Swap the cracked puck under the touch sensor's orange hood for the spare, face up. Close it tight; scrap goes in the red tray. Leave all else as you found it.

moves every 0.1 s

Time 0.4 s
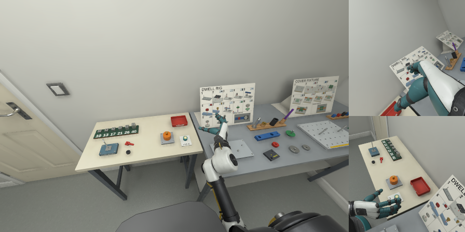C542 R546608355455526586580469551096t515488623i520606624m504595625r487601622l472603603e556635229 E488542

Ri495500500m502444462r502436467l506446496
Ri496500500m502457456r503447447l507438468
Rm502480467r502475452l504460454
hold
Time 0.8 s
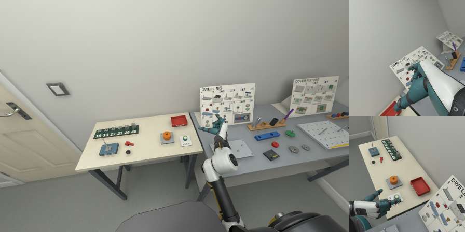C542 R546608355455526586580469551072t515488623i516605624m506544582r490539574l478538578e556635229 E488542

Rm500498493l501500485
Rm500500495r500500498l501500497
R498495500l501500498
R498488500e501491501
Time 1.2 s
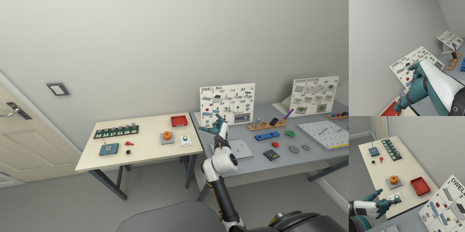C542 R545607355455526586580469551072t515488623i515605624m506543574r490540567l479539562e556635230 E488542

R498479500r500500499l500500498e501482501
R498474500l500500498e502475501
R498477500e502475500
R498484501e504478499
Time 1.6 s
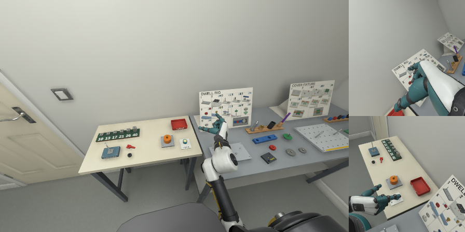C542 R545607356455526586580469551072t515488623i515605624m506543574r490540566l478539560e555637231 E488542

R498491501
hold
R499501500
hold
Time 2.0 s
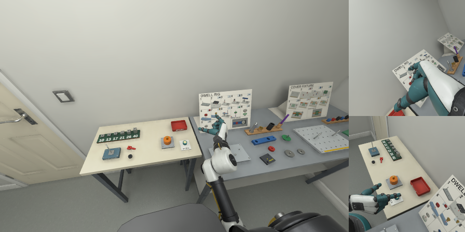C542 R545608356455526586580469551072t515488623i515605624m506543574r490540566l478539560e555635231 E488542

hold
hold
B499500504
B498500514
B496500529
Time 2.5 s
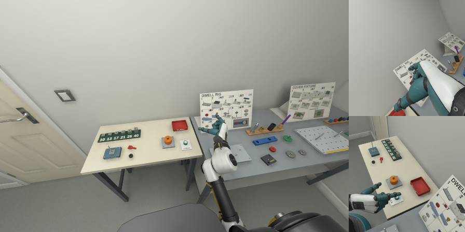C542 R545608356455526586580469551072t515488623i515605624m506543574r490540566l478539560e556635230 E488542

B494499543
B492499554
B490499564
B489499571
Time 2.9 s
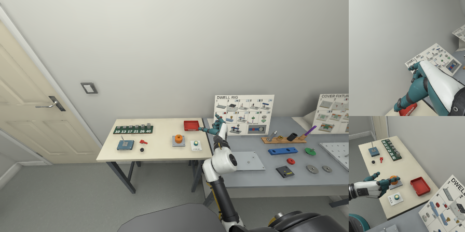C542 R545608356455526586580469551072t515488623i515605624m506543574r490540566l478539560e556635230 E488542

B489498574
B489498576
B490499572
B490499567
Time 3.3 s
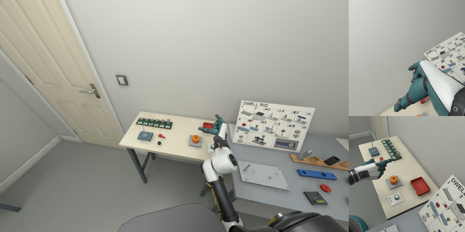C542 R545608356455526586580469551072t515488623i515605624m506543574r490540566l478539560e555635231 E488542

B491499560
B493499548
B495499535
B497500521
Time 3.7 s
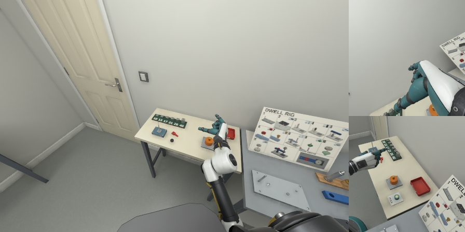C542 R545608356455526586580469551072t515488623i515605624m506543574r490540566l478539560e556635231 E488542

hold
hold
hold
hold
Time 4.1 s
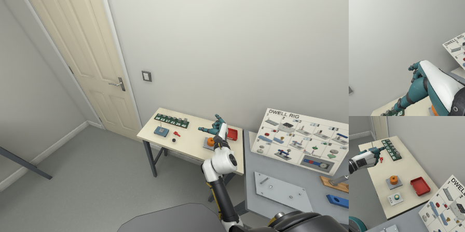C542 R545608356455526586580469551072t515488623i515605624m506543574r490540566l478539560e556635231 E488542

hold
E495501
E474505
E442511
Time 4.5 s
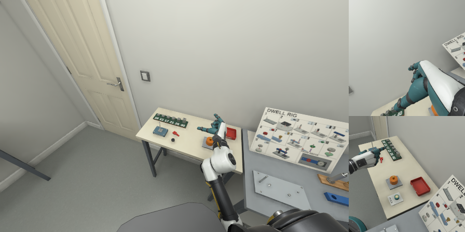C542 R542608358453526584579469553072t515488623i515605624m506543574r490540566l478539560e556635232 E487542

E410517
E392521
E391521
E412517
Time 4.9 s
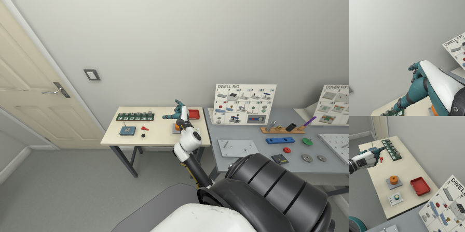C547 R487606365424526559551469580072t515488623i515605624m506543574r490540566l478539560e549634255 E464547

E445511
hold
hold
hold
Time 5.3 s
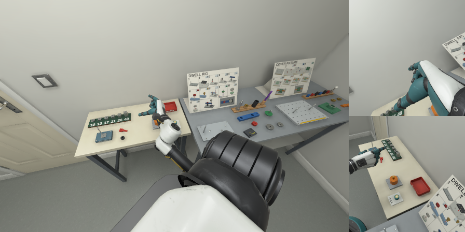C549 R462605360414526544535469588072t515488623i515605624m506543574r490540566l478539560e544633264 E453549

hold
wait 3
R499501502499501499500
R500506508497503498500
R502514517494505495500
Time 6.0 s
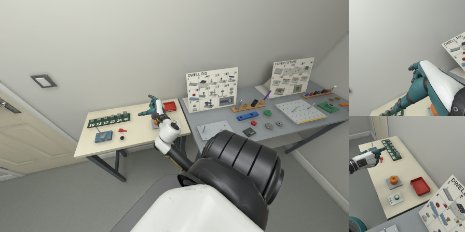C549 R462607362415528544536470588072t515488623i515605624m506543574r490540566l478539560e543633265 E453549

R504522525490507492500
R506528531487509490500
R508533533484511488500
R511536533483511486500
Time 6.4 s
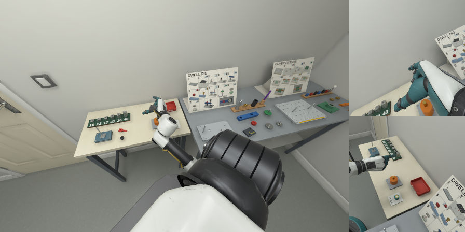C549 R465618373424545547543480588072t515488623i515605624m506543574r490540566l478539560e540633274 E453549

R512535529481510484500
R514533525481509484500
R514529519481508485500
R513524514483506487500
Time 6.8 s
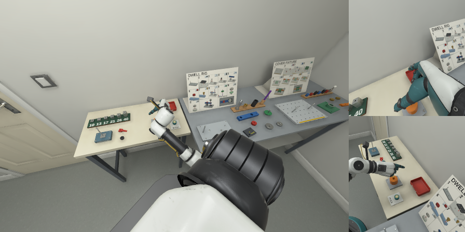C549 R471633383441570541551493586072t515488623i515605624m506543574r490540566l478539560e536631286 E453549

R510517509486505489500
R508511505490503492500
R504505502494502495500
hold
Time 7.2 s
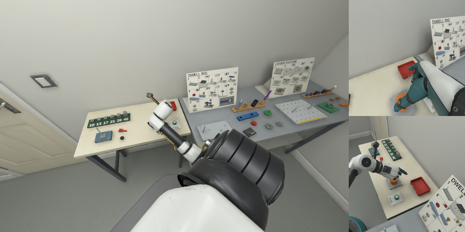C549 R475639386452582532554500584072t515488623i515605624m506543574r490540566l478539560e533630291 E453549

R500499499
R500499499500500500500
hold
Rt500502501i500496501
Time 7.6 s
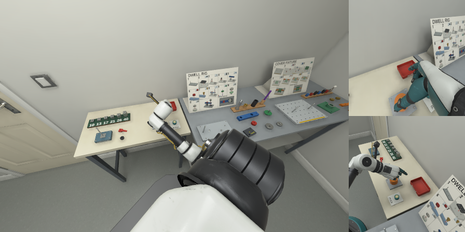C549 R475639386452582531554500584072t515488623i515605624m506543574r490540566l478539560e533630292 E453549

R496502497494507495500t500512501i500484501
R492508494486516487500i500485501
R486512492480523482500t500513501i500494500
R484514491477525479500i500498500
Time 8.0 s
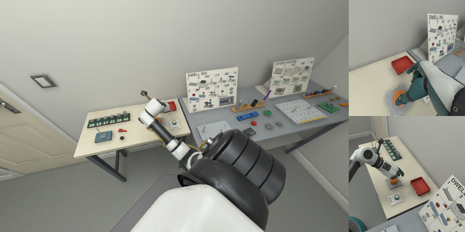C549 R474642384464590527565503576054t515498626i515590625m506543574r490540566l478539560e515629294 E453549

R485514492478524480500t500501499i500498500
R487513493479523480500t500505501i500486500m500500499r500500499l501500498
R491509494483519484500t500502500i500496500m501500500r500501500l501500499
R495503495490511491500t500501499i500502500m500500501
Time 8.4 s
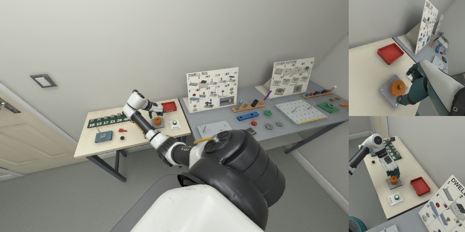C549 R470649381498600503588501547043t515505625i515582625m506543573r490540565l479539559e494618303 E453549

Rt500499499m500500501r500500501
hold
hold
R500498499
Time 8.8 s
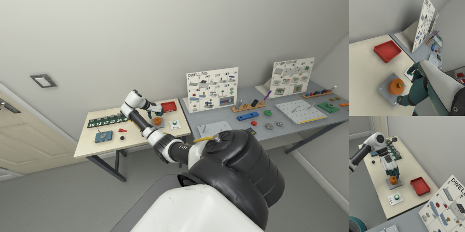C549 R470649380500600500590500544047t515504624i515589625m506543574r490540566l479539559e492616304 E453549

hold
hold
R499497498
hold
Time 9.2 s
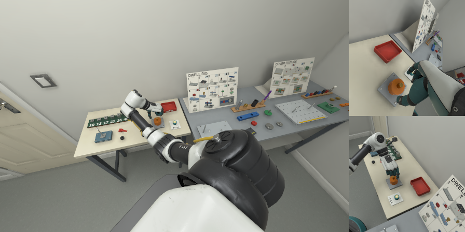C549 R470649380500600500590500545047t515504624i515589625m506543574r490540566l479539559e492616304 E453549

R500497498
hold
hold
R500505499500506500500i500499500
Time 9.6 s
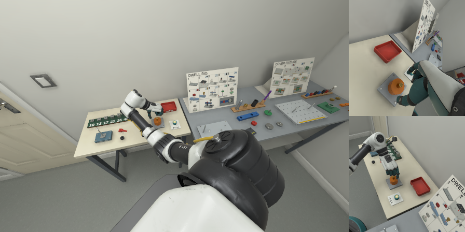C549 R470649380500600500590500544047t515504624i515589625m506543574r490540566l479539559e492616304 E453549

R500512499501513500500t500505500i500494500m500500499r500500499
R500517499500517500500t500501500i500499500m500501500r500501500
R500517498500517500500t500506500i500494500m500500499r500500499
R500516498500517500500t500499500i500502500m500500501r500500501
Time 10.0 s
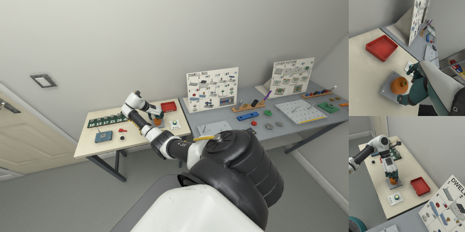C549 R470656380500600500597500524042t515508624i515585625m506544574r490540566l479539559e490613306 E453549

R501515498500517500500
R501513499500514500500t500498500
R500510499500511500500
R500505499500507500500
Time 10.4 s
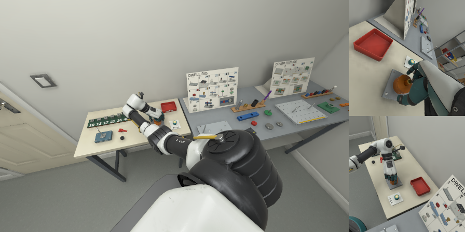C549 R470661380500600499600500506044t515506624i515587625m506544575r490540566l479539559e487609310 E453549

hold
hold
Rm500500499
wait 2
Rt500505500i500493500
Rt500511500i500487500
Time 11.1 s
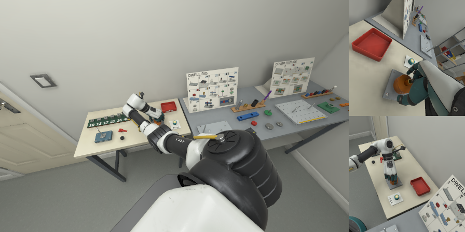C549 R470662380500600499600500504043t515507624i515586625m506544574r490540566l479539559e486608311 E453549

Rt500511500
Rt500510500i500490500
Rt500498500i500499500
Rt500512499i501486498m500500499r500500498l500500499
Rt502526494i503472493m500500497r500500497l500500498
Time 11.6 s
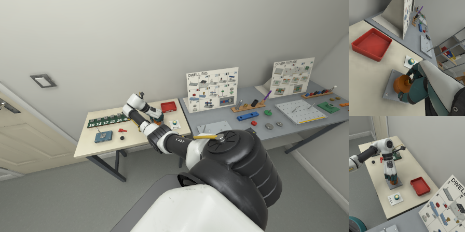C549 R470662380500600499600500504032t515514625i515578626m506544574r490540566l479539559e486608311 E453549

Rt503537489i505462487l501500497
R500498498501499500500m500500497r500500497
R500498498501497500500t503538488i505460486m500500497r500500497l501501497
R500498500501491500500m500500497r500500497
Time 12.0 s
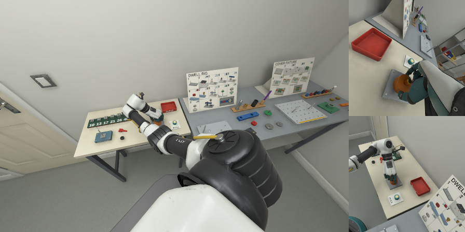C549 R470662380500600500600500505029t517516624i517577626m506544570r490540562l479539556e487609310 E453549

R500499501500472500500m500500497r500500497l500500498
R499498499500454500500m500500497r500500497l500500498
R500498499500442501500t499536489i507461487m500500497l500500498
R500498500501439500500t497535489i507462487m500500497r500501497l500501498
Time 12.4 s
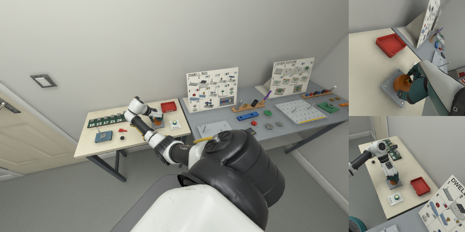C549 R470662380500600499585501553029t519517624i513577625m506544566r490540559l479540553e495619301 E453549

R500498499501438500500t497534490i507463488m500500497
R500498499501439500500t498534490m500501498l500501499
R500498499500439500500t500532491i505465489r500501499l500501499
R499498499500439501500t510535490i493464487m500501499
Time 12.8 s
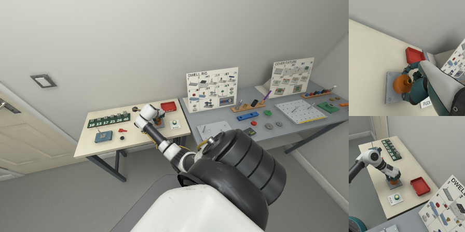C549 R470662380500600500528500596026t506518623i530574626m506544563r490541557l479541552e513629293 E453549

R499498499500440500500t516537489i491464486r499501499l500501499
R500498498500441500500r499501499
R501498498500441500500t508538489i504463487
R501498498499442501500t502534491i506467490r500502499
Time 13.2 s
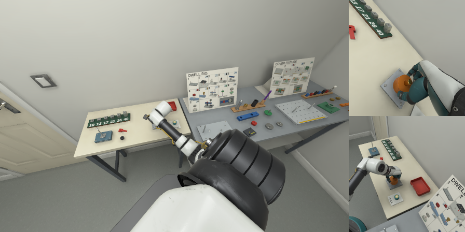C549 R470662380501600501442500581030t519516625i513576625m506545563r490542556l478542551e532627298 E453549

R500498498499443501500t500532491i505468490
R500498498499446501500t499531492i505469491
R501498498499447500500t499530492
R501498499499446500500i505470491
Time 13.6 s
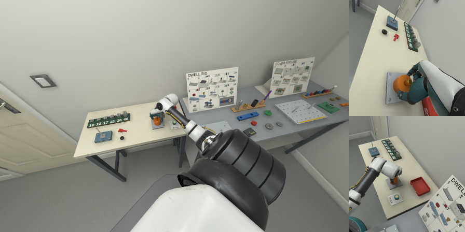C549 R469661380501600501402501519030t518516624i514576625m506545563r490543555l478542551e538619312 E453549

R501498499499445500500i505469491
R501498499499444500500t500532492i505468491
R501498499499446500500t500533491i506466489
R501498499499452500500t500534490i505465488
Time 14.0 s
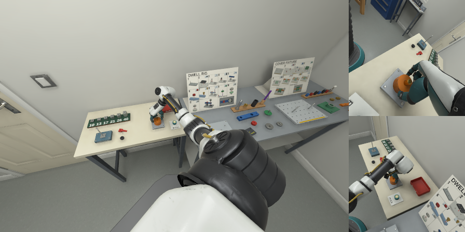C549 R469661380500600501414500449030t518516624i516576626m506545563r490543555l478542551e522610324 E453549

R501498499499459499500t500535490i504463488
R502498498499464499500t501537489i501461486
R502498498499477498500t503538488i499460485
R503498497499489498500t511537488i490461484
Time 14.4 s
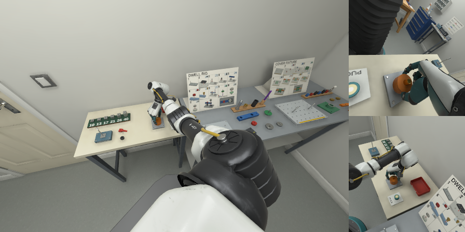C549 R470662380499600500447499415028t509518624i525576626m506545563r490543555l478542551e506598330 E453549

Rt514537489i496460485
Rt510537488i503460485
R500498499
Rt503536489i506463487
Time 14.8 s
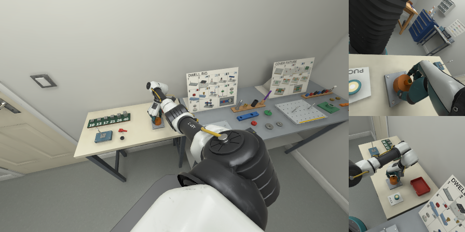C549 R470662380500600500449500414029t520517624i513577625m506545563r490543555l478542551e504597331 E453549

R501498498500501500500t500534491i506465489
Rt498532491i505466489
R503498497t500535490i500462487
Rt502536489i504462487
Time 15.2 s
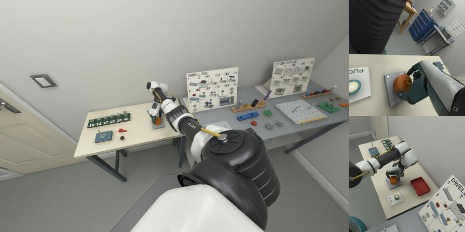C549 R470661380499600500449500414029t518517624i515577626m506545563r490543555l478542551e505598330 E453549

Rt501519497i502479496
Rt501500500i502500500
Rt500498500i502502500
Rt500496500i502504500
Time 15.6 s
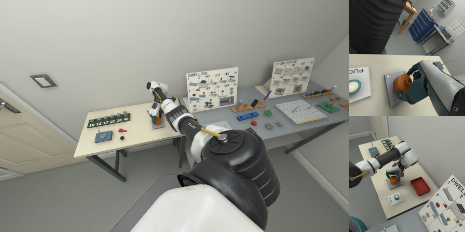C549 R470661380500600500449500414032t519515624i515579626m506545563r490543555l478542551e505598330 E453549

R501498498500504500500t498489500i501509500m500499503r500499502l500499501
R501498497500509500500t497491500i500509500m500499507r500496504l501497503
R501499497500519500500t497495500i499505500m500499509r500499505l500499504
R501499498500531499500t497500500i499499500m500499507r500499503l500499503
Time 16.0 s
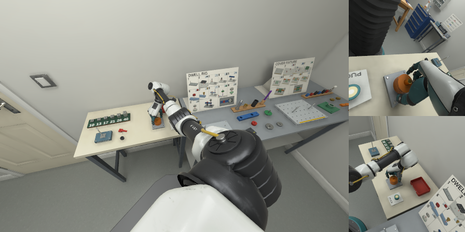C549 R470662380500600500438500421045t517506625i516588626m506544569r490541559l478540553e510602328 E453549

R501498498500540500500t498502500m500500505r500500506l500499506
R501498498500548500500
R500498498500554501500r500499505
R499498498500556501500m500500501r500500502
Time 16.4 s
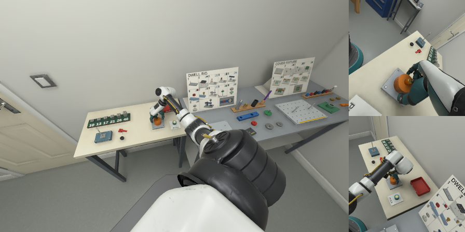C549 R470662380501600500408501462042t515508625i515586626m506543573r490540564l478539559e529613320 E453549

R499498498500556501500
R499498498501555501500
R499499498501554501500
R499499499501555500500
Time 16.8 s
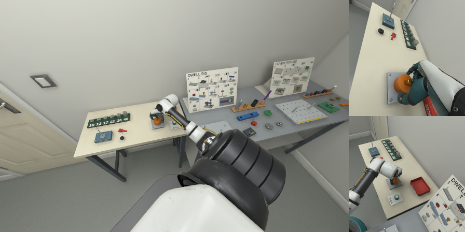C549 R470662380500600499410501543042t515508625i515586626m506543574r490540566l478539559e539621308 E453549

R499499500501557500500
R499498500501558500500
R499498499501558499500
R499499499500559499500
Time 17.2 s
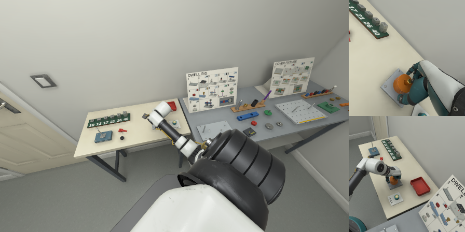C549 R470661380499600499465500594042t515508625i515586626m506543574r490540566l478539559e527629295 E453549

R499499499500558499500
R499499500500558499500
R499498500500558498500
R499498499500558498500
